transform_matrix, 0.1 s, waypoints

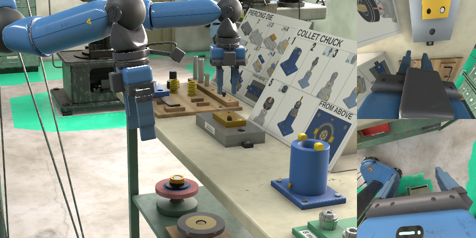R 574 -283 139, 13 -1 -99, 64 -76 9, 94. L 555 314 77, 0 0 -100, -89 -45 0, 30. Base. Camera 1061 -1270 489, -37 88 -29, 92 38 0
right matrix: 0.756 0.642 0.126 0.574 0.648 -0.762 -0.007 -0.283 0.091 0.087 -0.992 0.139; gripper: 0.094
left matrix: 0.451 -0.893 0.002 0.555 -0.893 -0.451 -0.005 0.314 0.005 0.000 -1.000 0.077; gripper: 0.030
base: 0.000 0.000 0.000

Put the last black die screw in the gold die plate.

right matrix: 0.756 0.642 0.126 0.574 0.648 -0.762 -0.008 -0.283 0.091 0.088 -0.992 0.139
left matrix: 0.796 -0.605 -0.005 0.541 -0.605 -0.796 0.000 0.351 -0.004 0.003 -1.000 0.074
